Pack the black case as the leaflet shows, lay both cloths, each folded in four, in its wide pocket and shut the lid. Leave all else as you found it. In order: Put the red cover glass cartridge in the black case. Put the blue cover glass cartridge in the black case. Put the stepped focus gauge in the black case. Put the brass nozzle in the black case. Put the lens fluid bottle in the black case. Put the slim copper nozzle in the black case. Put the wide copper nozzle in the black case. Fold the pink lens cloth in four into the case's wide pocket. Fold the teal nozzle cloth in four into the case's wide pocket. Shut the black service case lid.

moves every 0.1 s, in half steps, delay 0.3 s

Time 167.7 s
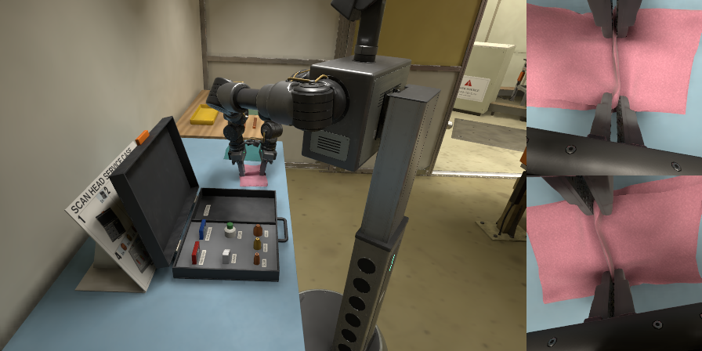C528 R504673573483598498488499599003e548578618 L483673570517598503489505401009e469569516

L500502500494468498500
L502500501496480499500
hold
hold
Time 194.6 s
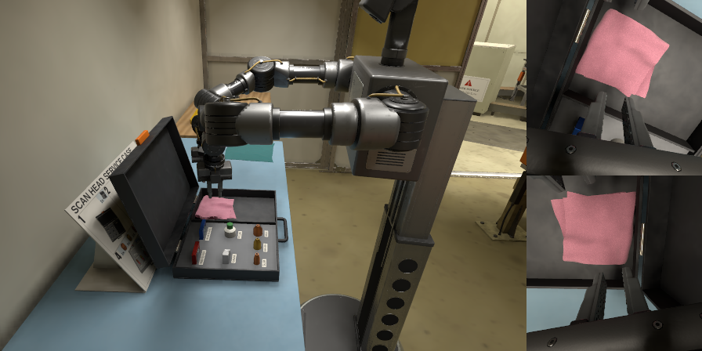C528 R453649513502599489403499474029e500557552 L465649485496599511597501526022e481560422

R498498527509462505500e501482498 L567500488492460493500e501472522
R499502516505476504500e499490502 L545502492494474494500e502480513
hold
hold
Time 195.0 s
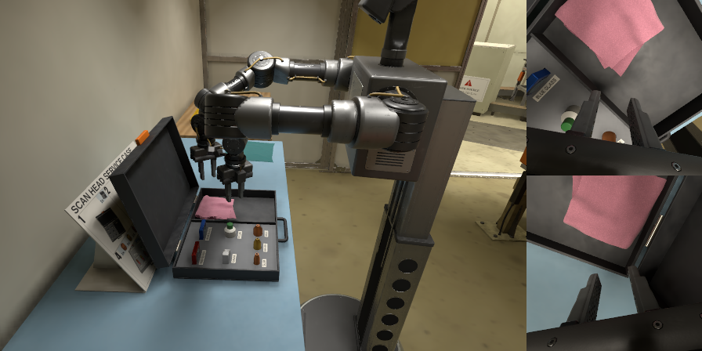C528 R452650520501600498419500442036e500553550 L482649481498600502581500558036e481557424

R500500500500500500500
L502500501
hold
R500498500 L502500501 B499500494
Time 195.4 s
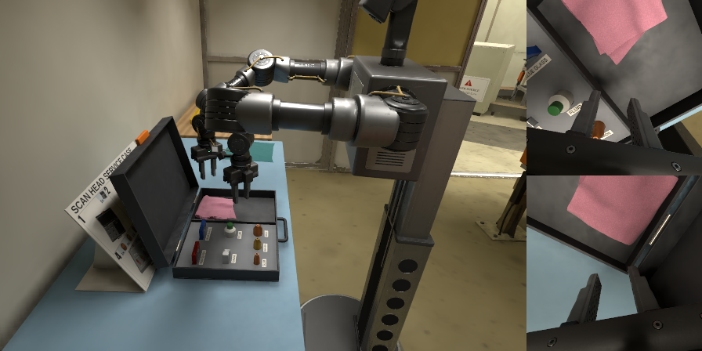C528 R452650521500600500423500436036e500552550 L485649480500600500576500565036e481554426

B497500484
B495500471
R503500505 B493500459
L503498505 B492500448
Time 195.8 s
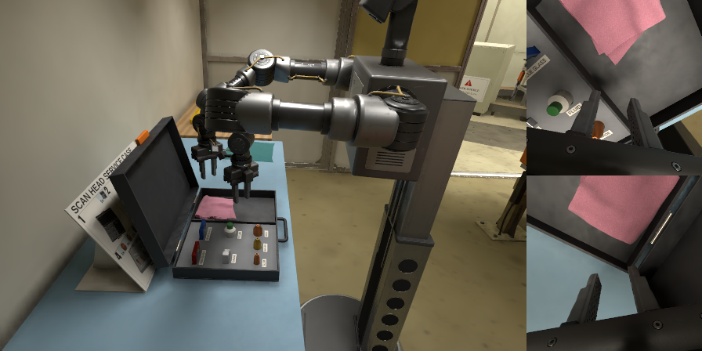C528 R452649522500600500423500436036e500552551 L486649481500600500577500564036e481554426

B490501439
B488501432
R502500501 L502500501 B487501425
R504498501 B487501421
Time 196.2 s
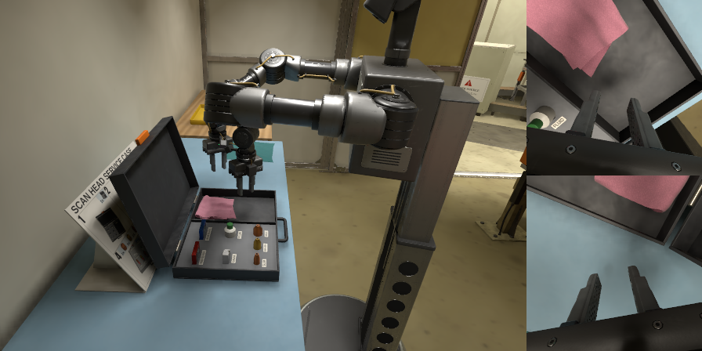C528 R462650541500600500416500446036e511552561 L490649496500600500584500554036e479554439

B487501418
L501500503 B486501418
B486501419
B487501423
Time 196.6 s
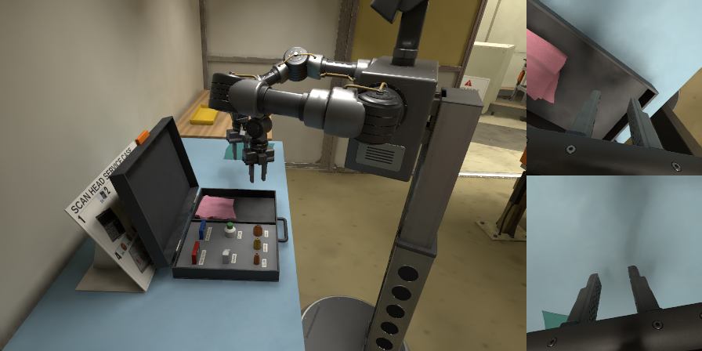C528 R483650568500600500406500466036e535552577 L501649518500600500594500535036e478554465

B488501427
B489501433
L499500497 B490501442
R499500497 B492501452
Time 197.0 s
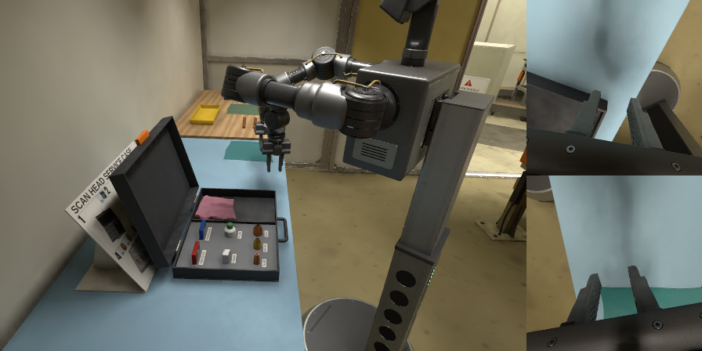C528 R512649592499600500401499488036e565551589 L518649539500600500599500512036e484555492

B494500464
R495500496 L497500497 B496500474
B498500487
R494500498 L494500498 B503500496
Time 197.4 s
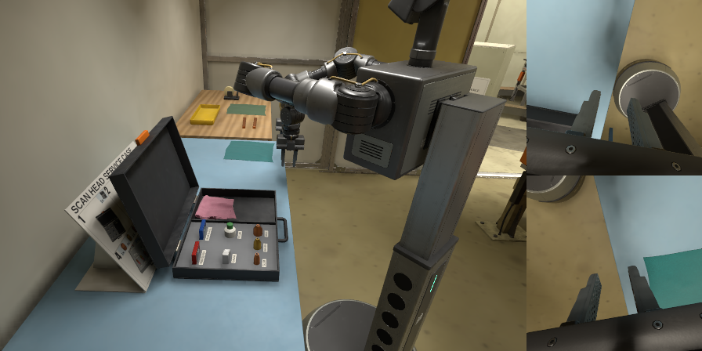C528 R535649603499600500400499504036e588551593 L533649550500600500600500497036e492555511

B512500500
B524500500
B535500498
R497506508 B544500498
